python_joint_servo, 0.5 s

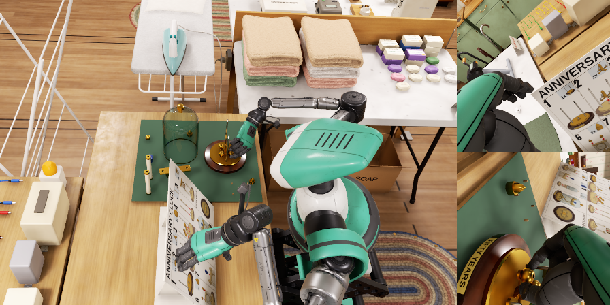R joints 105 141 -99 137 133 -57 -125, 315 -372 62, 63 1 -77, 2 100 2, 10, tips 15 30 125, 15 65 125, 7 45 64, -10 42 57, -22 41 52. L joints 109 61 -40 120 86 -115 51, 436 240 339, 0 0 -100, -100 0 0, 96, tips 15 12 123, 21 -106 124, 4 -106 125, -13 -107 122, -28 -104 102. Torso joints 139. Base. Camera 473 801 1336, -8 -67 -73, -100 4 7
right.servo_j([1.832, 2.458, -1.731, 2.385, 2.320, -0.997, -2.174])
right.gripper.move(0.010)
right.move_thumb(0.015, 0.030, 0.125)
right.move_index(0.015, 0.065, 0.125)
right.move_middle(0.007, 0.045, 0.064)
right.move_ring(-0.010, 0.042, 0.057)
right.move_little(-0.022, 0.041, 0.052)
left.servo_j([1.910, 1.060, -0.700, 2.086, 1.494, -2.004, 0.889])
left.gripper.move(0.096)
left.move_thumb(0.015, 0.012, 0.123)
left.move_index(0.021, -0.106, 0.124)
left.move_middle(0.004, -0.106, 0.125)
left.move_ring(-0.013, -0.107, 0.122)
left.move_little(-0.028, -0.104, 0.102)
torso.move(0.139)
base.move(0.000, 0.000, 0.000)

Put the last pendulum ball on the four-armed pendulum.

right.servo_j([1.813, 2.556, -1.632, 2.358, 2.411, -1.127, -2.220])
right.gripper.move(0.016)
right.move_thumb(0.015, 0.025, 0.125)
right.move_index(0.014, 0.068, 0.125)
right.move_middle(0.006, 0.044, 0.073)
right.move_ring(-0.010, 0.041, 0.064)
right.move_little(-0.021, 0.040, 0.057)
left.servo_j([1.909, 1.059, -0.702, 2.086, 1.492, -2.003, 0.890])
